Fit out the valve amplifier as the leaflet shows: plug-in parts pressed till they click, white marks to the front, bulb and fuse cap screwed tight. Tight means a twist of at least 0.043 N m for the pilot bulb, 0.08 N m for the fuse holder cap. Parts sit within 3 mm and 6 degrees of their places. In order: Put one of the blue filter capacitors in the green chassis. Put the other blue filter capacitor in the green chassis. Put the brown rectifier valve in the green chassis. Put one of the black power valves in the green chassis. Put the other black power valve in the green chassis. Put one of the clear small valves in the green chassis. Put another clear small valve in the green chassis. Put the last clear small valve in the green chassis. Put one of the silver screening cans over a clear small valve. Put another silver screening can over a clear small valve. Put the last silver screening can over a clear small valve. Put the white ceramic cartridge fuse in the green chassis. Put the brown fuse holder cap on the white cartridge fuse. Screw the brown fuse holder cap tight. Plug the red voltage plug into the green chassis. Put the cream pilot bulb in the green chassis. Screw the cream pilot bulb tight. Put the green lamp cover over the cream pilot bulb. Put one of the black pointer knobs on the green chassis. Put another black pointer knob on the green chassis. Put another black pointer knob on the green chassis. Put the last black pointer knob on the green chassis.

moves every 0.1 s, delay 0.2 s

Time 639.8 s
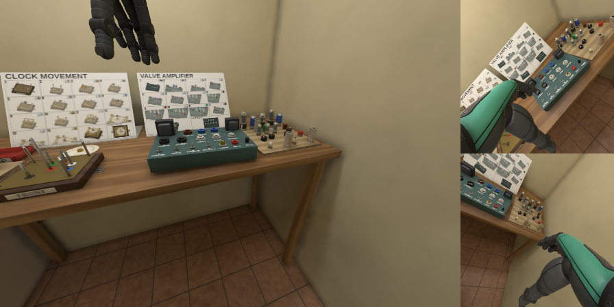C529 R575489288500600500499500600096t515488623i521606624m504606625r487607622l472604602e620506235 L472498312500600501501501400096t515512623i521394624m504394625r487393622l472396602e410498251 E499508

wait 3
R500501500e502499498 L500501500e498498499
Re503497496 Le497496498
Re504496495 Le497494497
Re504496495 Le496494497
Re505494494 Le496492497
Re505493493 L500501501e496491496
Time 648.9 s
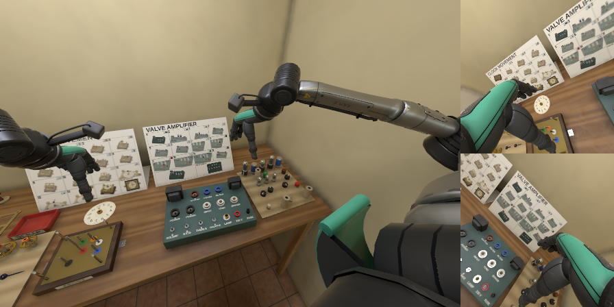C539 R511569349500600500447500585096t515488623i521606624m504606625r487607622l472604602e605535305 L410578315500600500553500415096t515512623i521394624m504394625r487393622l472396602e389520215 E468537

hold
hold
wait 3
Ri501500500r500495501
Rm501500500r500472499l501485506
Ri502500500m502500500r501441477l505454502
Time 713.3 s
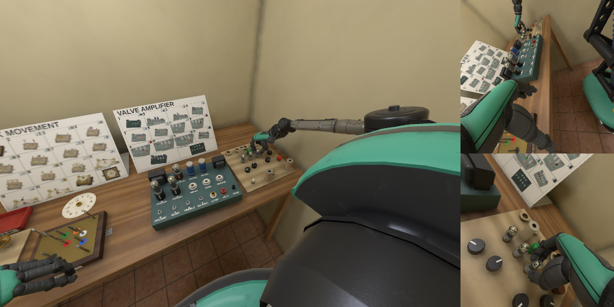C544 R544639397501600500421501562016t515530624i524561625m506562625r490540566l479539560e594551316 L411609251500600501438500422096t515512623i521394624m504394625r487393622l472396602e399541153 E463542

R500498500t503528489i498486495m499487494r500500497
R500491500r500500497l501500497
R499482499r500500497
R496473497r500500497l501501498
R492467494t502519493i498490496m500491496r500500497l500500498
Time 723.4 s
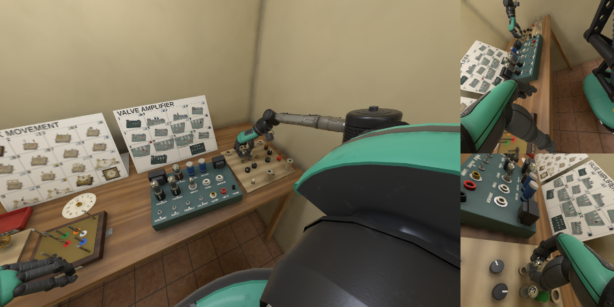C544 R525631387501600501400501506013t515533623i524561625m505561624r490541560l479540555e587553321 L411609251500600501438500422096t515512623i521394624m504394625r487393622l472396602e399541153 E463542

R470467470500512500500t502522492i498488496m500490496
R462476462500513500500t503525490i497487495m500489495
R458485458500514500500m500488495r499501499l500501499
R456491457499514501500t503526489i497485495m499487494
R455494456499514501500r500502499l500501499
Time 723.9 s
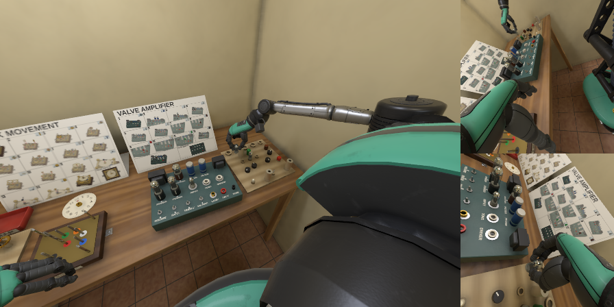C544 R513614375502600501403501525012t515534623i524561625m506561624r490541557l479540552e595545316 L411609251500600501438500422096t515512623i521394624m504394625r487393622l472396602e399541153 E463542

R457498457499513501500e487502510
R460503460500513500500e481507513
R466511468500511500500
R475521475500509500500
R485525485500506500500
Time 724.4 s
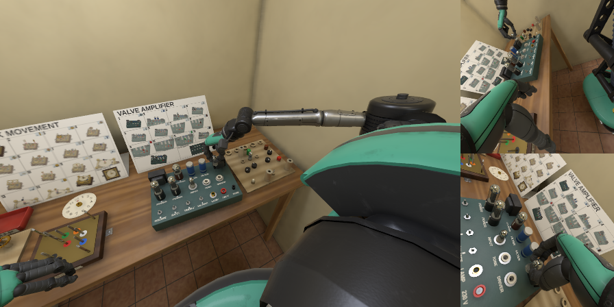C544 R490612354501600501412500547012t515534623i524560625m505560624r490543556l478542551e591546319 L411609251500600501438500422096t515512623i521394624m504394625r487393622l472396602e399541153 E463542

R492525492t502519494i498489496m501491497
R497519497t502518494m501492497
R500509499
Rt502518494i498490497
R500500500500501500500
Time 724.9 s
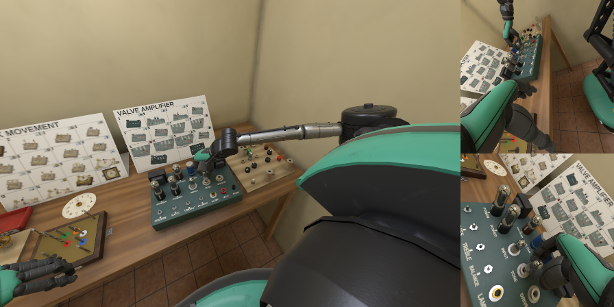C544 R482623346501600501416501555012t515533624i524560625m506561625r490543556l478542551e584553323 L411609251500600501438500422096t515512623i521394624m504394625r487393622l472396602e399541153 E463542

R500500500
hold
R501501500501500501500t502517494
R502503500502500503500
R502505499503500503500m500492497
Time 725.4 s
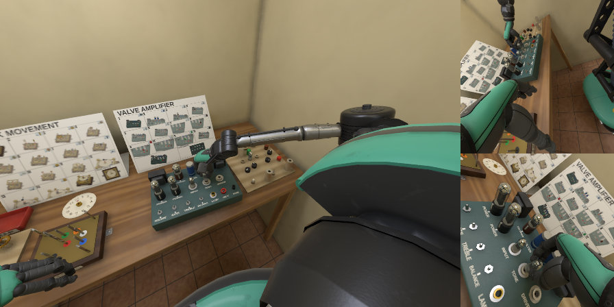C544 R482624346501600501417500555013t515533624i524560626m506561625r490543556l478542551e584553323 L411609251500600501438500422096t515512623i521394624m504394625r487393622l472396602e399541153 E463542

R501506499502500502500
R500507500
R500509500
R500511500t503519493i498489496m499491496
R501513500t503523491i498487495m499489495
